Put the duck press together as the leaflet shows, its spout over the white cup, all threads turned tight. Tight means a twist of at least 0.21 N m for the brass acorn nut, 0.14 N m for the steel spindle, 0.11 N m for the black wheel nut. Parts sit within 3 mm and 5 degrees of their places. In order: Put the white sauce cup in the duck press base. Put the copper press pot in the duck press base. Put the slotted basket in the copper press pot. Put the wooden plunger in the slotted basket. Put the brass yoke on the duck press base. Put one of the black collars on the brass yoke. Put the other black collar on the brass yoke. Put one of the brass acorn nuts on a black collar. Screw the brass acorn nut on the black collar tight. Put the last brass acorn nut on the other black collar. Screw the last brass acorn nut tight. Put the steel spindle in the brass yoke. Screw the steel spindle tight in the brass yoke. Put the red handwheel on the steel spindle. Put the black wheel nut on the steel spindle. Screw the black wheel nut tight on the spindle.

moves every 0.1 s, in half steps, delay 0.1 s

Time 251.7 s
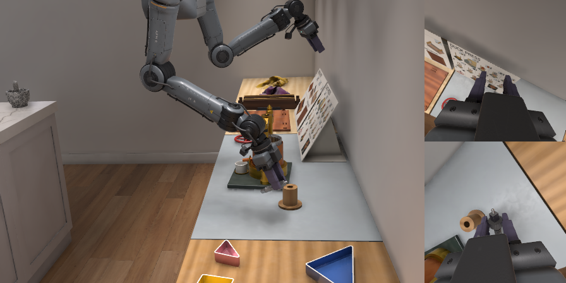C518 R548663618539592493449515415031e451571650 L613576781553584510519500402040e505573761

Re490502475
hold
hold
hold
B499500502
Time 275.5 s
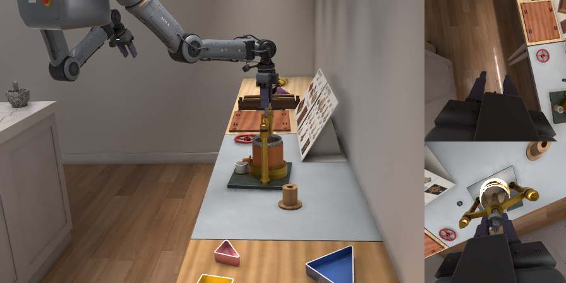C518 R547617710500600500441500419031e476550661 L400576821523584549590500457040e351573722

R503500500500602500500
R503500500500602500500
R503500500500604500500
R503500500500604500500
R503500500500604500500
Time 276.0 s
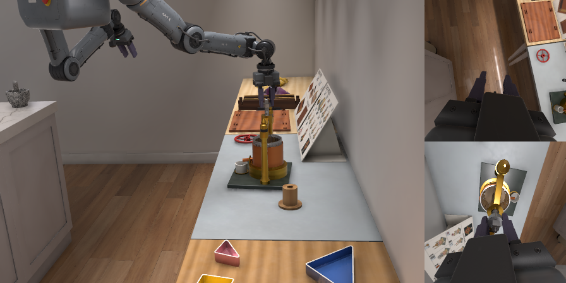C518 R547618710500600500400500496031e477544668 L399576821523584549590500457040e351573722

R502500501500604500500
R502500501500602500500
R502500501500602500500
R502500501500604500500
R502500501500580500512
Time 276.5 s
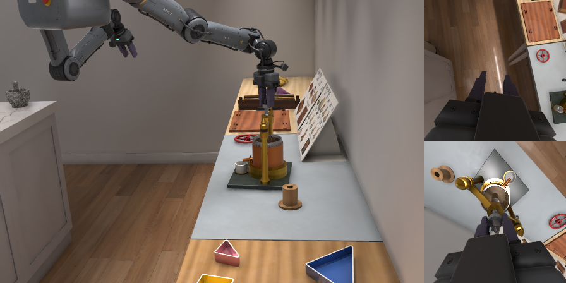C518 R547618710500600500451500587031e481533674 L400576821523584549590500456040e351573722

R502500501500538500500
hold
hold
hold
hold
hold
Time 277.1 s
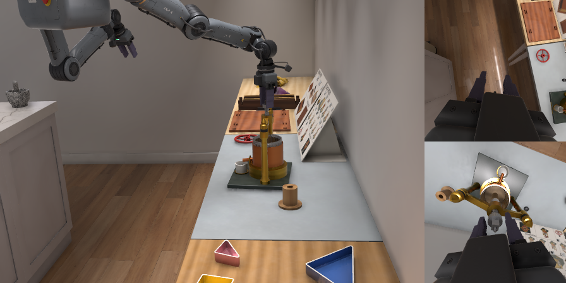C518 R547618710500600500466500594043e481532675 L400576821523584549590500456040e351573722

hold
R500500500500456500500e491518495
R500500500500412500500
R498502499500396500500
R500500500500394500500
R500500500500396500500
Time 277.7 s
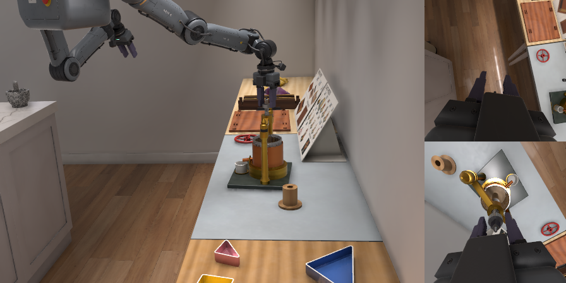C518 R547618710500600500412500547043e479538672 L400576821523584549590500456040e351573722

R500500500500396500500
R500500500500396500500e489536472
R500500500500396500500
R498502499500396500500
R500502500502396501500
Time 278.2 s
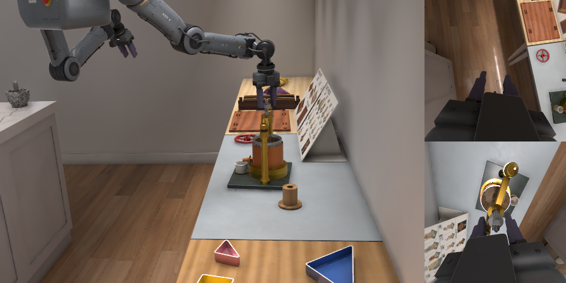C518 R547618710501600500413500451043e476546665 L400576821523584549590500456040e351573722

R501500498502396501500
R500500500500398500500
R500500500500398500500
R500500500500396500500
R501500498500396500500
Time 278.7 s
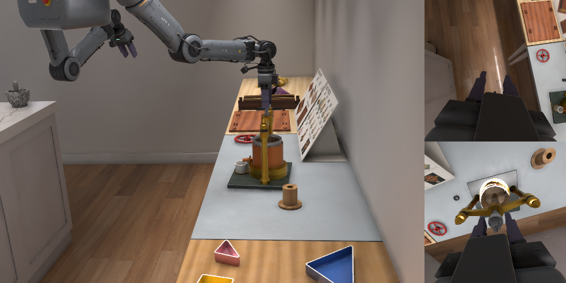C518 R547618710501600500495500400043e475552658 L400576821523584549590500456040e351573722

R500502500502398501500
R500500500502398501500
R500500500500396500500
R500500500500396500500
R500500500500396500500
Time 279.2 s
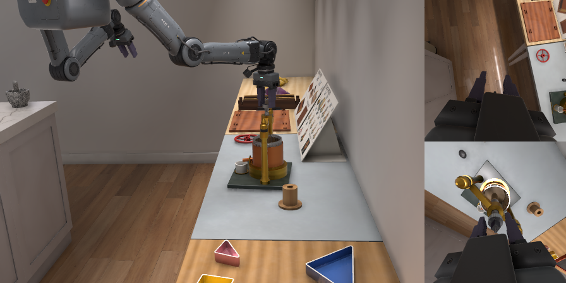C518 R547618710500600500581499442043e477554654 L400576821523584549590500456040e351573722

R500500500500396500500
R500500500502398501500
R502498501502398501500
R500500500500396500500
R500500500500396500500
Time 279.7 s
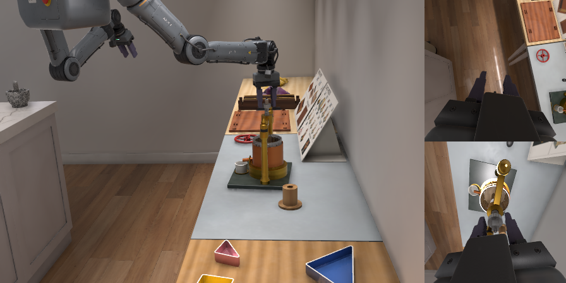C518 R547618710501600500593499537043e482551652 L400576821523584549590500456040e351573722

R500500500500398500500
R500498500500396500500
R500500500500396500500
R500500500499396502500
R500500500499398502500
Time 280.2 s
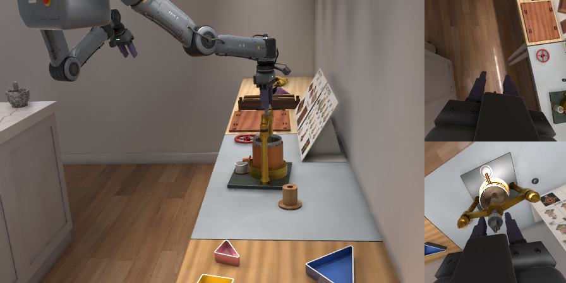C518 R547618710501600500528500596043e488546651 L400576821523584549590500456040e351573722

R500498500500398500500
R500500500500396500500
R501500498500396500500e517476504
R500498500500404500500
R498500499499442502500
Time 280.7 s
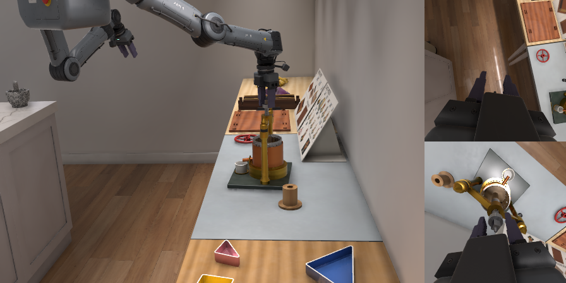C518 R547618710501600500429501571043e496536652 L400576821523584549590500456040e351573722

R502500501500480500500
R502500501502498501500
R500500500
hold
hold
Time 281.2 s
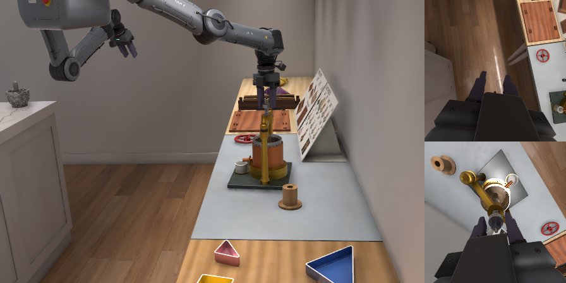C518 R547618710500600500423500564043e496535653 L400576821523584549590500456040e351573722

hold
R500500500500500500460
R500500500500500500460
R500500500500500500460
hold
R500500500500500500468
hold
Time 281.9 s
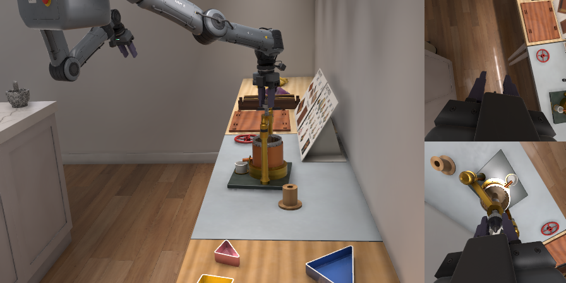C518 R547618710500600500423500564031e496535653 L400576821523584549590500456040e351573722

R500500500500524500500
R500500500500566500500
R500500500500594500500e482528493
R500502500500604500500
R500502500500604500500
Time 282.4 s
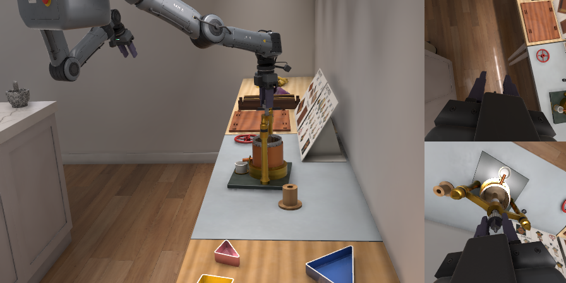C518 R547618710500600500466500594031e494538652 L400576821523584549590500456040e351573722

R500502500500604500500
R500502500500604500500
R500502500500604500500
R500502500500604500500e465532501
R500502500500604500500
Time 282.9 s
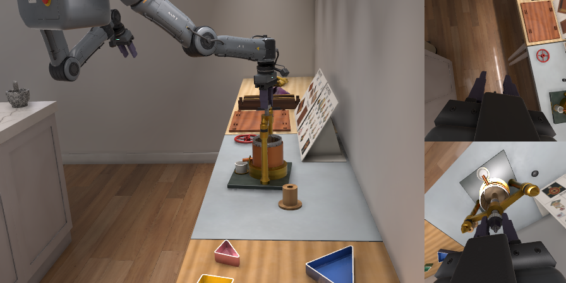C518 R547619710500600500569500573031e486548651 L400576821523584549590500456040e351573722

R500502500500604500500
R500502500500604500500
R500502500500604500500
R500502500500604500500
R500502500500604500500
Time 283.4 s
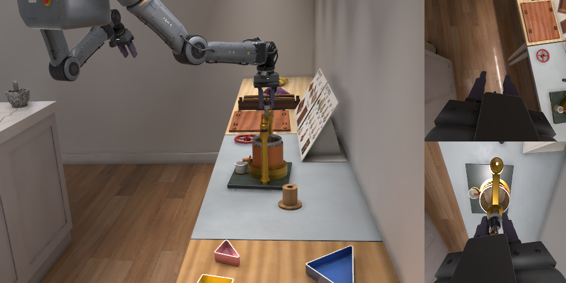C518 R547619710500600500598500481031e479553652 L400576821523584549590500457040e351572722

R500502500501604498500
R500502500501604498500
R502502501500604500500
R502502501500604500500
R502502501501604498500
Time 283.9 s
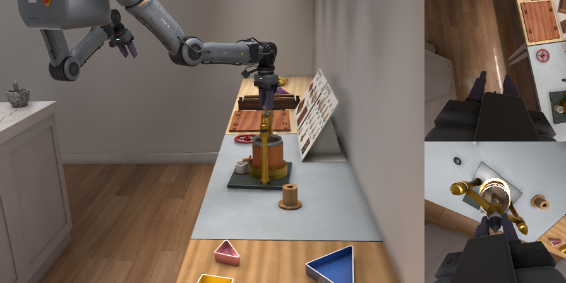C518 R547620710500600500546500411031e476553655 L400576821523584549590500456040e351572722

R500502500501604498500
R500502500501602498500
R500502500500602500500
R502502501500604500500
R502502501501604498500
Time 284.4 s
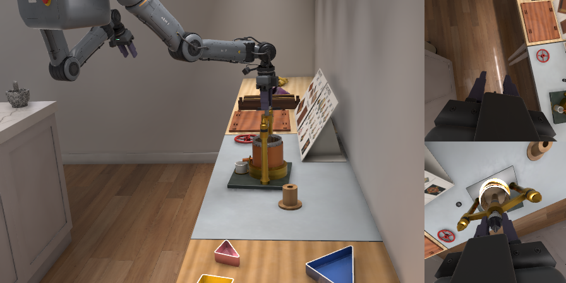C518 R547620710500600500441500419031e476549662 L400576821523584549590500456040e351572722

R501502498501604498500
R501502498503604500500
R501502498503604500500
R501502498500602500500
R501502498500602500500
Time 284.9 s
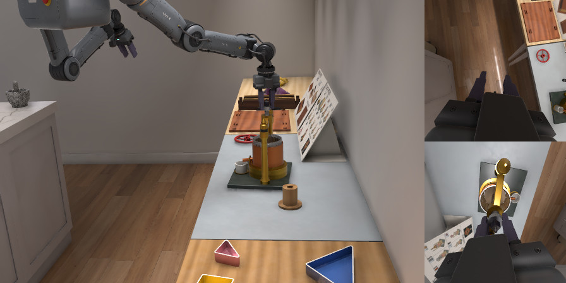C518 R547620710500600500400500506031e478540670 L400576821523584549590500457040e351572722

R501502498500604500500e510476516
R501502498500604500500
R500502500500604500500
R500502500500604500500
R500500500500580500512
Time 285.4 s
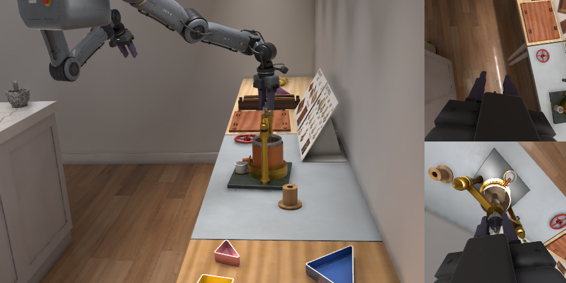C518 R547621710500600500451500587031e481533674 L400576821523584549590500456040e351573722

R500500500500538500500
hold
hold
hold
hold
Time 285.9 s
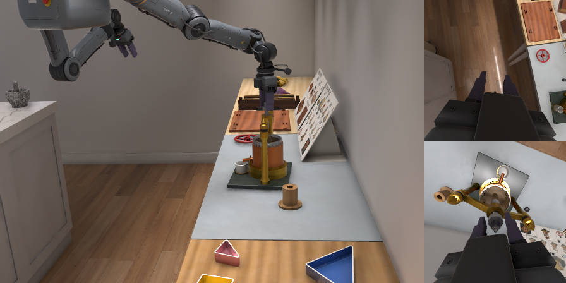C518 R547621710500600500466500594043e482532674 L400576821523584549590500456040e351573722

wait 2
R500500500500456500500
R501500498500410500500
R501500498500396500500e486528488
R500500500500396500500
R499502502500396500500
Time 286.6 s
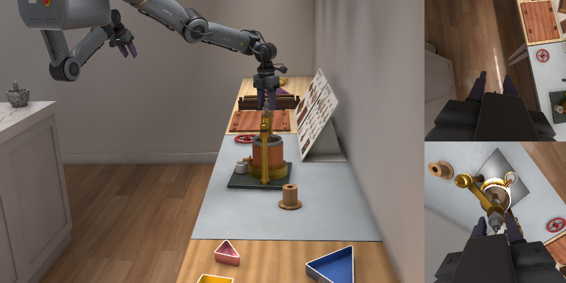C518 R547621710500600500417500555043e479537672 L400576821523584549590500456040e351573722

R502500501500396500500
R500500500500396500500
R500500500500396500500
R500502500500396500500e488538468
R500500500500396500500
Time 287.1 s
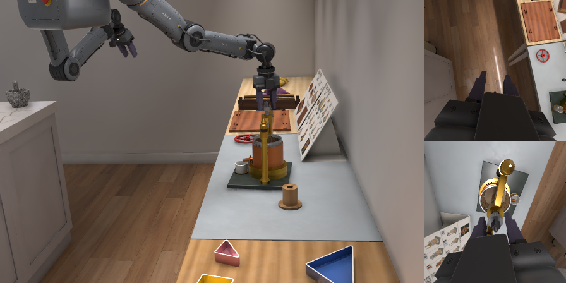C518 R547621710500600500405500469043e477543668 L400576821523584549590500456040e351573722

R498502499500396500500
R500500500502396501500
R500500500502398501500
R501500498500398500500
R500500500500396500500
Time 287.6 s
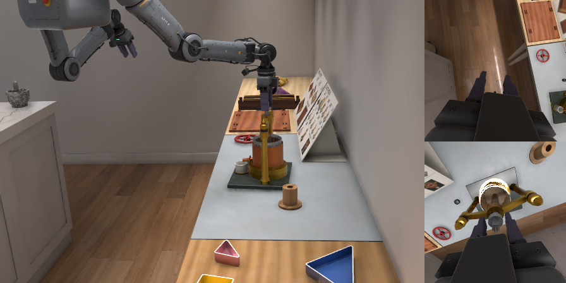C518 R547621710500600500475500403043e476551660 L400576821523584549590500456040e351573722

R500500500502396501500
R503500500502398501500
R500500500500398500500
R500500500500396500500
R500502500500396500500
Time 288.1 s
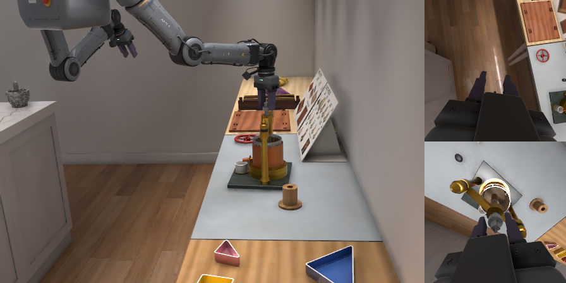C518 R547621710500600499575499434043e477554654 L400576821523584549590500456040e351573722

R502500501502396501500
R500500500502396501500
R500500500500398500500
R500500500500398500500
R502498501500396500500
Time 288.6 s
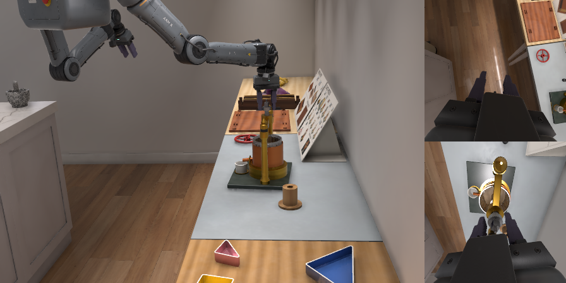C518 R547621710501600500598499518043e481552652 L400576821523584549590500456040e351573722

R500500500500396500500
R500500500500398500500
R500500500499398502500
R500498500499396502500
R500498500502396501500
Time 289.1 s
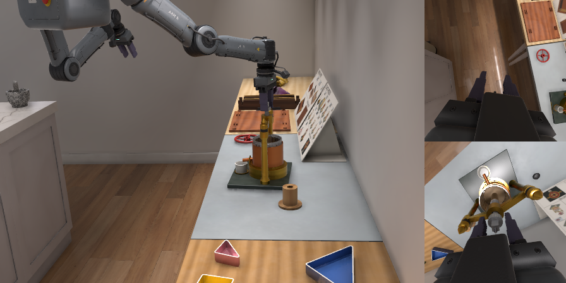C518 R547621710501600500529500596043e491543652 L400576821523584549590500456040e351573722

R500500500502396501500
R500500500500398500500
R500500500500398500500e513476509
R500500500499404502500
R500498500500440500500
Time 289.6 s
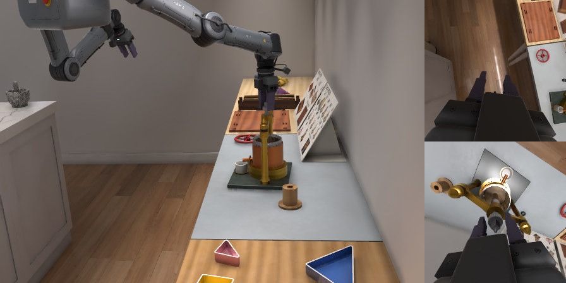C518 R547621710500600500436500577043e496535654 L400576821523584549590500456040e351573722

R502498501500480500500
hold
hold
R500500500500500500460
R500500500500500500460
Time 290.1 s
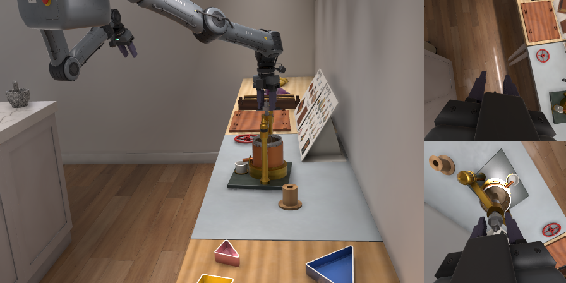C518 R547621710500600500423500564043e496534654 L400576821523584549590500456040e351573722

R500500500500500500460
hold
hold
R500500500500500500464
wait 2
R501500498500508500500
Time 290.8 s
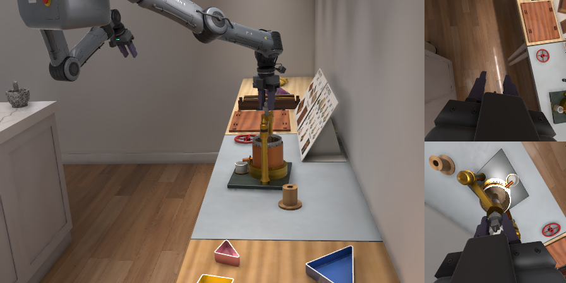C518 R547621710500600500423500564031e496534654 L400576821523584549590500456040e351573722

R500502500500546500500
R500502500500584500500e488526490
R500502500500602500500
R500502500500604500500
R500502500501604498500
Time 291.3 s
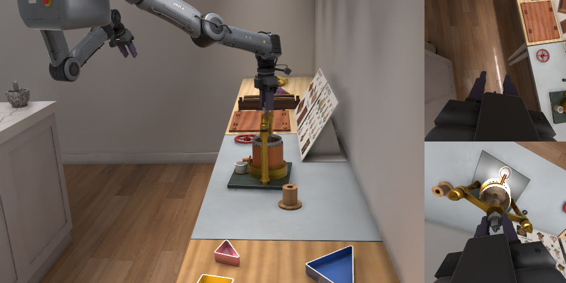C518 R547621710500600500466500594031e494538653 L400576821523584549590500456040e351573722

R500502500501604498500
R500502500500606500500e470534495
R500502500500606500500
R500502500500604500500
R502502501502604501500
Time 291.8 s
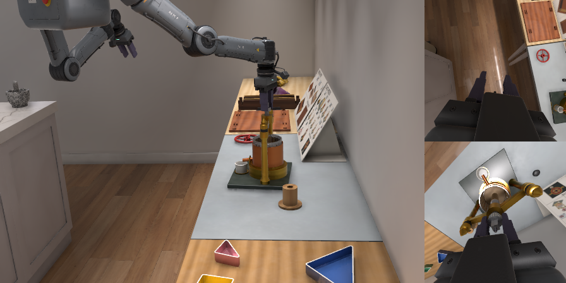C518 R547621710500600500569500572031e486548651 L400576821523584549590500456040e351573722

R502502501503604500500
R502502501501604498500
R502502501500604500500
R502502501500604500500
R502502501501604498500
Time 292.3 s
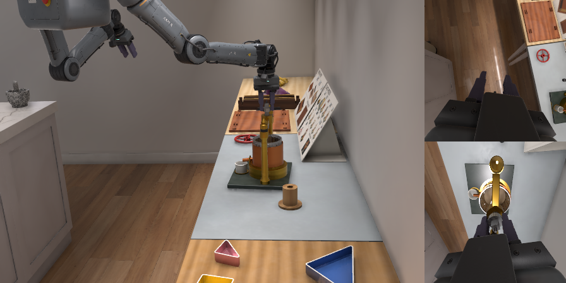C518 R547622710500600500600500491031e480552652 L399576821523584549590500457040e351573722

R502502501501604498500
R502502501500604500500
R502502501500604500500
R502502501501604498500
R503502500501604498500
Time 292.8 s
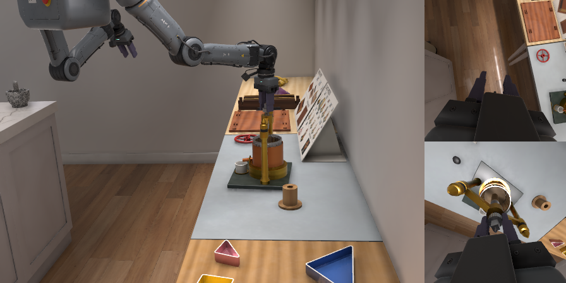C518 R547622710500600500537500407031e476553656 L400576821523584549590500457040e351573722

R503502500500604500500
R503502500500604500500
R503502500500604500500
R503502500500602500500
R503502500500602500500
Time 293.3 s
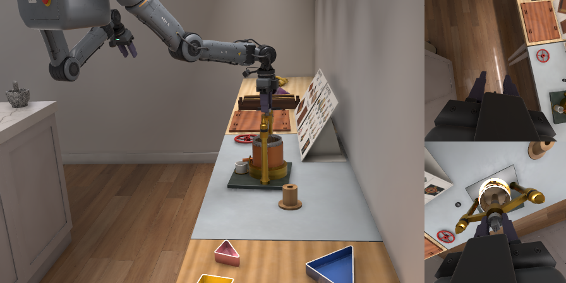C518 R547623710500600500442500419031e476548663 L400576821523584549590500457040e351573722

R503502500500604500500
R503502500500604500500
R501502498500604500500
R501502498500604500500
R501502498500604500500
